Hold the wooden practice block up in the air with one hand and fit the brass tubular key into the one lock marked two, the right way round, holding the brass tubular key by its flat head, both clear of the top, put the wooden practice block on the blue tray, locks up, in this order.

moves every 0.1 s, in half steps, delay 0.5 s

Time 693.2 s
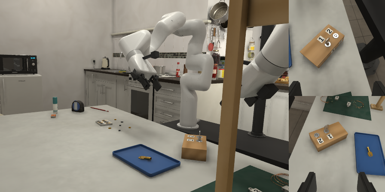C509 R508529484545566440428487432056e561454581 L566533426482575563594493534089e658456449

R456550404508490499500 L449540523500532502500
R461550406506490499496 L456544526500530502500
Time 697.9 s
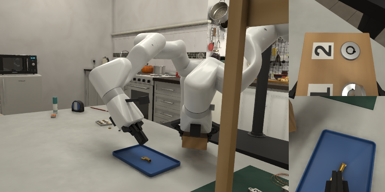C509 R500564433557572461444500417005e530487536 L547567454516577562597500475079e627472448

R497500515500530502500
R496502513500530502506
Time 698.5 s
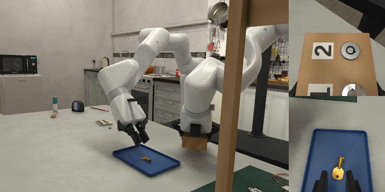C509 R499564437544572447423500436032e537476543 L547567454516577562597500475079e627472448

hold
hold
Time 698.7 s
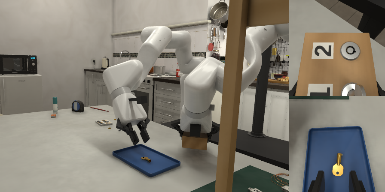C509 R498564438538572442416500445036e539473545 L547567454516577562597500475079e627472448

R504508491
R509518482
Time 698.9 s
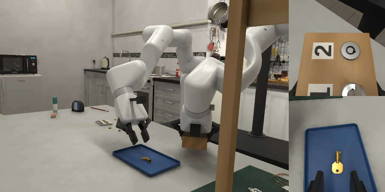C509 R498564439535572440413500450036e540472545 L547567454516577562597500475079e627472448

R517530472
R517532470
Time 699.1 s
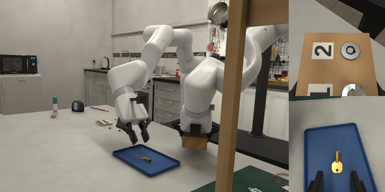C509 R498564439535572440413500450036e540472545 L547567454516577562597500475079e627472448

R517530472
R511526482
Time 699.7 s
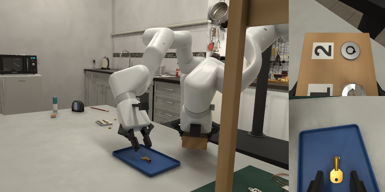C509 R501571433535573441414500449036e539477540 L547567454516577562597500475079e627472448

hold
R500500502500502500464
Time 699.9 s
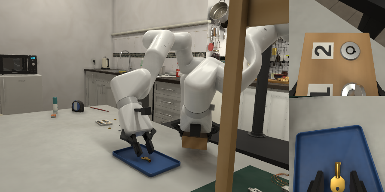C509 R502573432535573441414500450036e538478539 L547567454516577562597500475079e627472448

hold
R500500500500500500500
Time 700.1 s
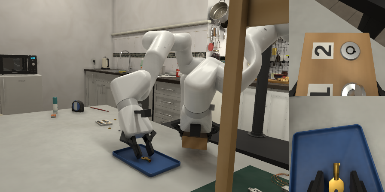C509 R502574431535573441414500450036e538478539 L548567454516577562597500475079e627472448

hold
hold
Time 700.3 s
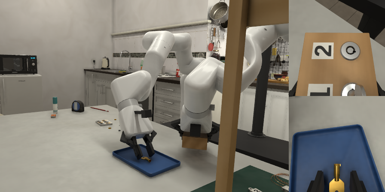C509 R502574431535573441414500450036e538478539 L548567454516577562597500475079e627472448

hold
R500494500
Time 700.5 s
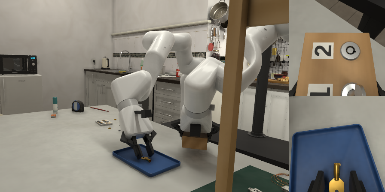C509 R502574432534573440413500451022e538478539 L548567454516577562597500475079e627472448

R500482500
R500464500
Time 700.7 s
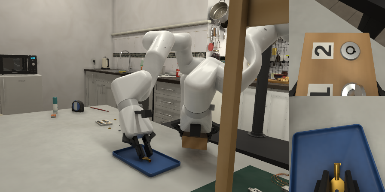C509 R502574432534573440413500450021e538478539 L547567454516577562597500475079e627472448

R500448500
R500452500
R500472500
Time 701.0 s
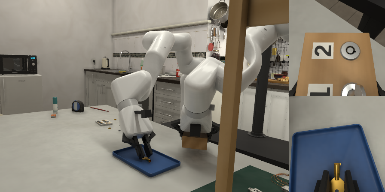C509 R502574432534573440413500450021e538478539 L547567454516577562597500475079e627472448

hold
hold
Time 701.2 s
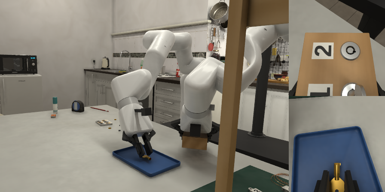C509 R502570432534572440413500450021e539476540 L547567454516577562597500475079e627472448

hold
R501494506501504494500 L500496498500498500500
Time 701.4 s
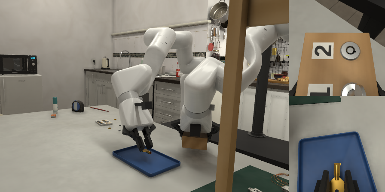C509 R502564431534572440413500450021e540474542 L548567454516577562597500475079e627472448

R502486512504510487500 L497492496500494502500
R502476520507516481500 L495488493499490504500
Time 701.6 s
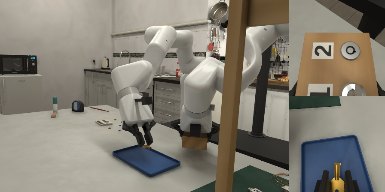C509 R502564432534573440413500450021e540474542 L547567454516577562597500475079e627472448

R505470526509520474500 L492486489499488504500
R505470530511522472500 L492486489499486506500
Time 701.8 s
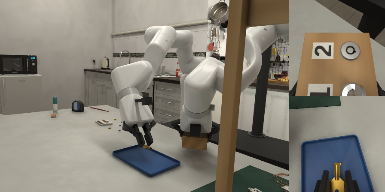C509 R502564432534573440413500450021e540474542 L547567454516577562597500475079e627472448

R507470529511522470500 L490484488497484507500
R509470529511522470500 L489482486497482507500
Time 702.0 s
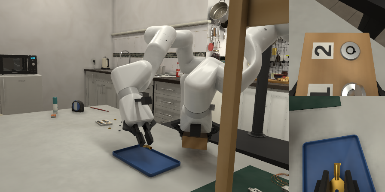C509 R503563433535572440412505453021e541473543 L547567454514577562597500477079e628471448

R507470527511522472500 L488480488497482507500
R505470530511522472500 L490482488497482509500
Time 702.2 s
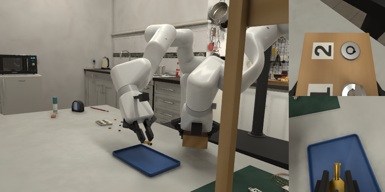C509 R503559435537570440409514460021e541471545 L547565453510577562598502481079e629470449

R505468530511522470500 L490480488497482509500
R505468528511522470500 L490482488497484507500
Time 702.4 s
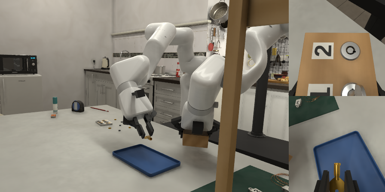C509 R504556438540569439408525469021e542469548 L546564451505578562599504487079e631468449

R507470527511522470500 L488482488499484506500
R509472525509522472500 L490482488499482506500
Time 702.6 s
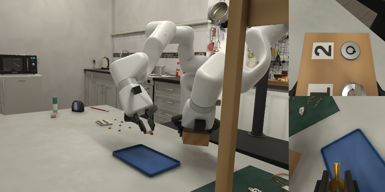C509 R504553441542567439409536478021e543467550 L544562450499579561600506493079e633467449

R506474523509522472500 L491484485497482509500
R508474523511522470500 L489482486497482509500
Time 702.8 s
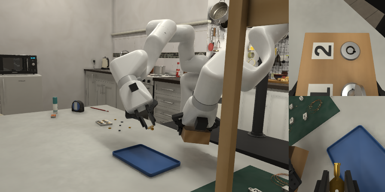C509 R505550444544565438412546487021e544466553 L543561449492579560600509500079e636465450

R510474521511522472500 L490484490497482507500
R508476521511522472500 L490484488497482507500
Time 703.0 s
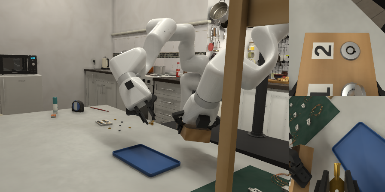C509 R506546447546562436417556496021e545464556 L542559448487579559599512506079e638464450

R509478519509522472500 L490484488497484507500
R507482517509522470500 L489486486499484506500
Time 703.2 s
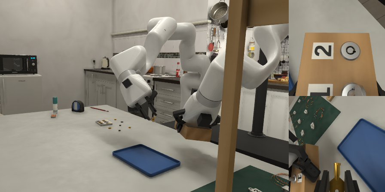C509 R506544450546560435424564505021e546462558 L541557446481579558598515513079e640463450

R509480515509522470500 L490486490499482508500
R509480515511522472500 L488484488497482509500
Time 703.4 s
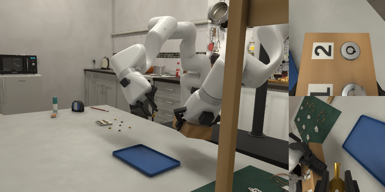C509 R507541452547558433432572514021e548461561 L540556445475579556597517519079e642462451

R513482514511522472500 L490486488497484507500
R510486510511522472500 L490486488497484507500
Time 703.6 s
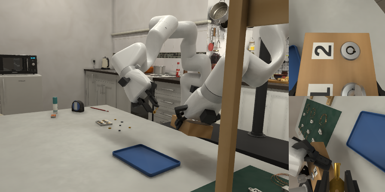C509 R508539454547555432441578522021e549460563 L539555443470579553595520525079e644461451

R512488510509522472500 L491488485497482507500
R512486508509522472500 L490488488497482509500
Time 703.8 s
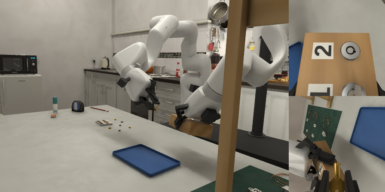C509 R509537456547552429452583529021e550459565 L537553442464578551593522531079e646460452

R514488508511522470500 L490486488497482509500
R513490506511522472500 L491490485497482507500
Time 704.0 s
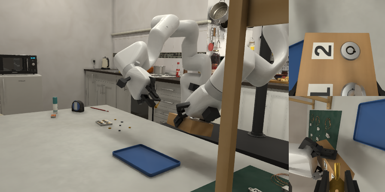C509 R510535457547551428464586537021e552458567 L536552441459578548590525536079e647459452

R513490504509522472500 L492490487497482507500
R513492504509522472500 L490488488499482506500
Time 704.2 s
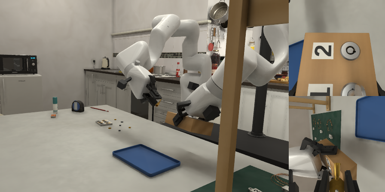C509 R511533458546549426476587542021e553457569 L535551439455577544587527541079e649459453

R513494504511522472500 L490488488499484506500
R513492504511524472500 L489490486497484507500
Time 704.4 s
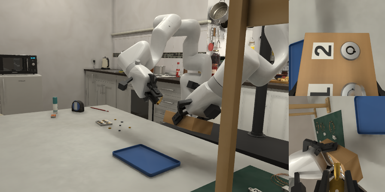C509 R513532459545547424490587547021e555456571 L534550438449576540583530547079e650458453

R515494503511524472500 L492492487497482509500
R514494501509522472500 L490490490497482509500
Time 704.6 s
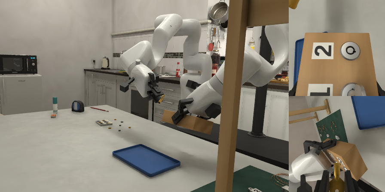C509 R514531460543545422503586551021e556456573 L533549437445575536579533552079e651458454

R514494499509522472500 L492490487497482507500
R514496498511522472500 L492490487497484507500
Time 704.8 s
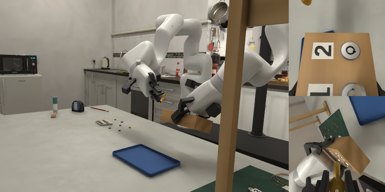C509 R515530460542544420516583554021e558455574 L532548435441574532575534557079e652457454

R515496493511524472500 L494490489499486506500
R514502487511524472500 L495492493499490504500
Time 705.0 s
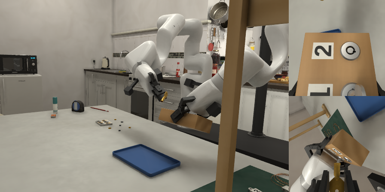C509 R517530461539543418530578555021e560455576 L531547434437573528570537561079e652457455

R515504481509524472500 L495496497498494502500
R516510467509522472500 L498496498
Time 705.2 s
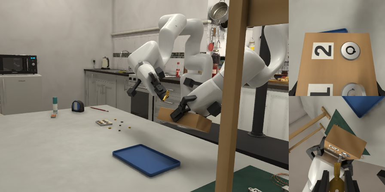C509 R518529461537542417542572555021e561454578 L530547433434571523565539565079e652457455

R515518459509522472500 L500498498500498500500
R513516459508518476500
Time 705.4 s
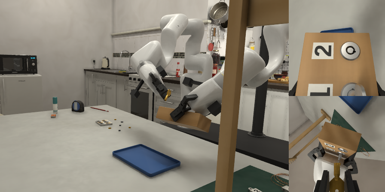C509 R520529460534542416554565554021e563454579 L529546431431570519560541568079e653457455

R511510470507514484500
R505506485503508493500
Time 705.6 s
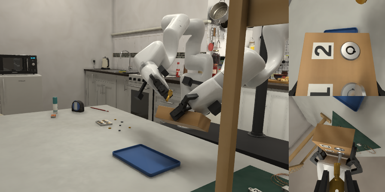C509 R521529458531541414565557551021e564454579 L529545431430569517558542569079e652457455

R503502493
hold
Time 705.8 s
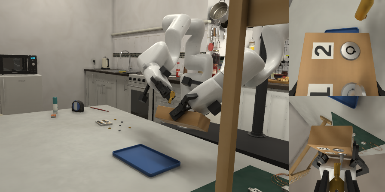C509 R523531454529541413574548547021e563454577 L528545431430569516558542570079e652457456

R498498500500500500500
hold
